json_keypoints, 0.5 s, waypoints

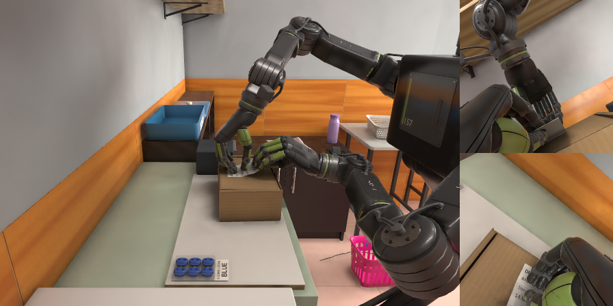R 519 2 103, -22 6 -97, 98 3 -22, 7, tips 15 35 124, 21 57 125, 4 57 124, -12 59 122, -28 61 109. L 468 -12 109, 87 -18 -45, -46 -2 -89, 0, tips 15 -43 124, 20 -54 125, 5 -53 125, -12 -52 121, -27 -51 109. Base. Camera 548 682 384, -1 -94 -34, -100 1 1
{"right": {"points": [545.2, -5.0, 219.6, 506.0, 1.8, 105.6, 532.3, 2.7, 99.8], "thumb": [15.1, 35.1, 123.8], "index": [21.1, 57.0, 124.5], "middle": [4.1, 57.1, 124.1], "ring": [-12.2, 59.0, 121.9], "little": [-27.6, 60.9, 109.4]}, "left": {"points": [363.3, 10.2, 163.8, 463.2, -12.0, 100.4, 472.5, -11.7, 118.1], "thumb": [15.1, -43.4, 123.7], "index": [20.3, -53.8, 125.2], "middle": [4.8, -53.1, 125.3], "ring": [-11.8, -52.0, 120.8], "little": [-27.5, -50.6, 108.9]}, "base": [0.0, 0.0, 0.000]}

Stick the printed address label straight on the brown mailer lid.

{"right": {"points": [544.4, -4.7, 211.5, 508.2, 1.9, 96.8, 527.7, 2.6, 92.5], "thumb": [16.3, 47.9, 119.3], "index": [21.0, 52.2, 122.9], "middle": [4.2, 55.1, 123.7], "ring": [-12.1, 59.8, 121.8], "little": [-27.5, 61.3, 109.3]}, "left": {"points": [363.4, 10.7, 163.4, 463.3, -11.7, 100.0, 472.6, -11.4, 117.7], "thumb": [16.7, -51.8, 120.7], "index": [20.3, -47.7, 122.6], "middle": [4.8, -49.0, 123.3], "ring": [-11.7, -51.8, 120.8], "little": [-27.5, -50.5, 108.9]}, "base": [0.0, -0.1, 0.000]}
